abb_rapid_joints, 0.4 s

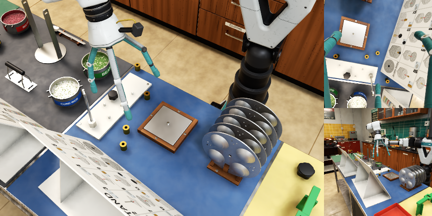R joints 90 51 -55 90 -83 106 -119, 561 -198 235, 9 30 -95, 94 -34 -1, 175, tips 0 -96 200, 83 48 200, -83 48 200. Torso joints 284. Base. Camera 991 162 879, -53 -32 -79, -51 86 0
MoveAbsJ [90.0,51.1,-54.9,90.1,-83.2,105.9,-119.0], vmax, fine, tool0;
g_MoveTo 174.9;
Set_thumb [0.0,-96.2,199.6];
Set_index [83.2,48.0,199.6];
Set_middle [-83.2,48.0,199.6];
Set_torso [284.3];
Set_base [0.0,0.0,0.0];

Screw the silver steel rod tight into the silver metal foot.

MoveAbsJ [102.3,53.1,-71.5,83.1,-83.9,108.5,-120.3], vmax, fine, tool0;
Set_torso [285.5];
